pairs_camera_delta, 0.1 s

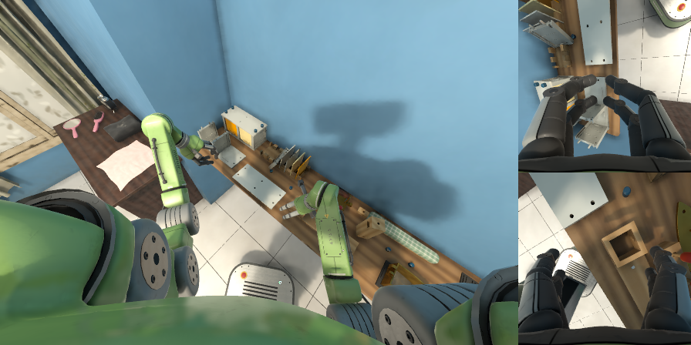R 171 152 752, -9 33 94, 94 -29 19, 126, tips 18 -74 147, 18 74 147, -18 74 147, -18 -74 147. L -214 -64 763, 42 33 85, -67 74 5, 12, tips 18 8 147, 18 -20 147, -18 -19 147, -18 6 146. Base. Camera 1653, 0 -55 -84

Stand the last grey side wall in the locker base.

R: position x=+0 y=+0 z=+0 | L: position x=+6 y=+0 z=+2 rotation rx=-0.6 ry=-0.7 rz=-2.0 grip=+4 thumb thumb_x=+0 thumb_y=+9 thumb_z=+0 index index_x=+0 index_y=+2 index_z=+0 middle middle_x=+0 middle_y=+2 middle_z=+0 ring ring_x=+0 ring_y=+12 ring_z=+1
